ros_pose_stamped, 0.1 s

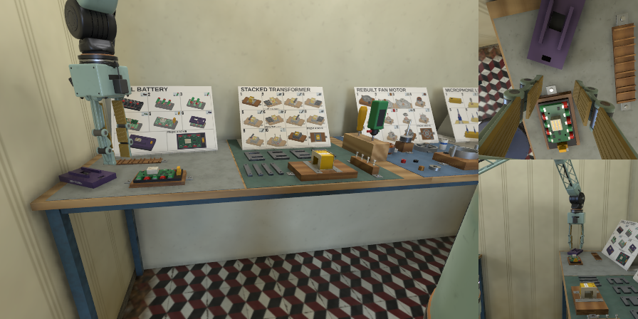R 629 628 86, -1 -2 -100, 94 -33 0, 58. Base. Camera -56 375 294, 93 -16 -33, -16 -99 1
pose: {position: {x: 0.6286, y: 0.6276, z: 0.0864}, orientation: {x: 0.815, y: 0.579, z: -0.008, w: 0.005}}
gripper: {position: 0.0584}
base: {forward: 0.0000, left: 0.0000, turn_left: 0.000}

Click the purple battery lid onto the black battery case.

pose: {position: {x: 0.6360, y: 0.6859, z: 0.0826}, orientation: {x: 0.843, y: 0.538, z: 0.001, w: 0.001}}
gripper: {position: 0.0590}
